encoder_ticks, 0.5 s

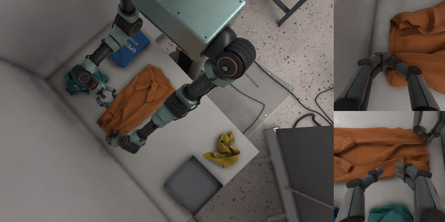R joints 5 -3 85 30 -89 1, 448 -90 93, 1 55 -84, 100 -2 0, 26, tips 0 -22 146, 12 21 147, -12 21 147. L joints 29 -8 37 32 -51 -21, 588 29 30, 27 -54 -80, -94 2 -33, 0, tips 0 4 146, 12 -4 147, -12 -4 146. Torso joints 888. Base. Camera 383 246 1322, -8 -7 -99, -69 73 0
2104,2014,3015,2391,1035,2060,26,0,-22,146,12,21,147,-12,21,147,2377,1956,2466,2415,1467,1806,0,0,4,146,12,-4,147,-12,-4,146,888,0,0,2048

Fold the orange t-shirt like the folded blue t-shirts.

2104,2014,3015,2391,1035,2060,24,0,-21,146,12,21,147,-12,20,147,2377,1957,2466,2416,1467,1805,29,0,24,146,12,-23,147,-12,-23,147,888,0,0,2048
